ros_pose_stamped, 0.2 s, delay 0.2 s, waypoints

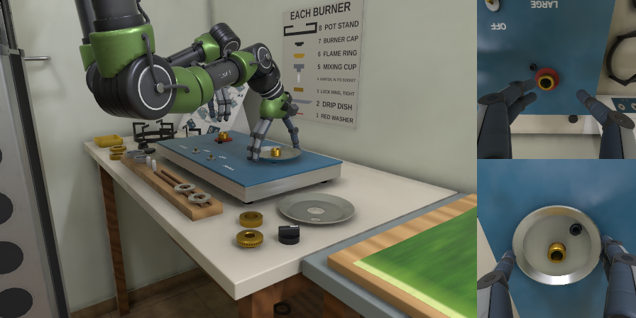R 487 1 897, 0 -1 -100, -98 -18 0, 126, tips 0 -72 146, 12 73 147, -12 73 147. L 431 288 958, 0 0 -100, -9 100 0, 61, tips 0 40 146, 12 -38 147, -12 -38 147. Base. Camera 54 -797 1131, 37 89 -27, 92 -39 -3
right_pose: {position: {x: 0.4875, y: 0.0005, z: 0.8972}, orientation: {x: 0.767, y: -0.642, z: 0.002, w: 0.003}}
right_gripper: {position: 0.1261}
right_thumb: {thumb_x: 0.0000, thumb_y: -0.0723, thumb_z: 0.1460}
right_index: {index_x: 0.0115, index_y: 0.0729, index_z: 0.1468}
right_middle: {middle_x: -0.0115, middle_y: 0.0727, middle_z: 0.1468}
left_pose: {position: {x: 0.4315, y: 0.2883, z: 0.9581}, orientation: {x: 0.043, y: -0.999, z: 0.001, w: 0.000}}
left_gripper: {position: 0.0606}
left_thumb: {thumb_x: 0.0000, thumb_y: 0.0396, thumb_z: 0.1456}
left_index: {index_x: 0.0115, index_y: -0.0383, index_z: 0.1467}
left_middle: {middle_x: -0.0115, middle_y: -0.0379, middle_z: 0.1466}
base: {forward: 0.0000, left: 0.0000, turn_left: 0.000}

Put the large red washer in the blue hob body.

right_pose: {position: {x: 0.4877, y: 0.0013, z: 0.8958}, orientation: {x: 0.769, y: -0.639, z: 0.001, w: 0.004}}
right_thumb: {thumb_x: 0.0000, thumb_y: -0.0744, thumb_z: 0.1459}
right_index: {index_x: 0.0115, index_y: 0.0741, index_z: 0.1467}
right_middle: {middle_x: -0.0115, middle_y: 0.0740, middle_z: 0.1467}
left_pose: {position: {x: 0.4316, y: 0.2882, z: 0.9581}, orientation: {x: 0.043, y: -0.999, z: 0.001, w: 0.000}}
left_gripper: {position: 0.0608}
left_thumb: {thumb_x: 0.0000, thumb_y: 0.0399, thumb_z: 0.1456}
left_index: {index_x: 0.0115, index_y: -0.0390, index_z: 0.1467}
left_middle: {middle_x: -0.0115, middle_y: -0.0375, middle_z: 0.1467}
base: {forward: 0.0001, left: 0.0000, turn_left: 0.000}
